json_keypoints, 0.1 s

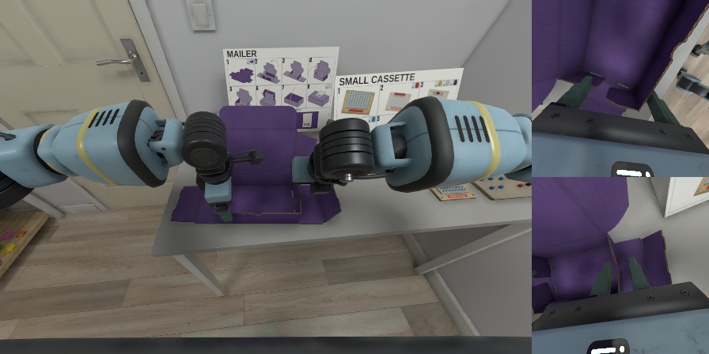R 516 -107 99, 47 4 -88, 2 -100 -4, 30. L 485 99 66, 15 1 -99, -98 -12 -15, 95. Base. Camera 217 0 449, 67 0 -75, 0 -100 0
{"right": {"points": [459.1, -111.8, 204.3, 515.2, -82.0, 99.5, 516.3, -131.6, 97.7]}, "left": {"points": [467.6, 97.7, 184.5, 429.0, 91.8, 57.4, 541.6, 106.1, 74.3]}, "base": [0.0, 0.0, 0.000]}

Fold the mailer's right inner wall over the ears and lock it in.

{"right": {"points": [453.5, -90.7, 197.7, 514.2, -66.1, 94.1, 514.2, -115.8, 94.2]}, "left": {"points": [468.0, 98.0, 183.5, 429.1, 91.9, 56.5, 541.5, 106.3, 73.0]}, "base": [-0.1, 0.1, 0.000]}
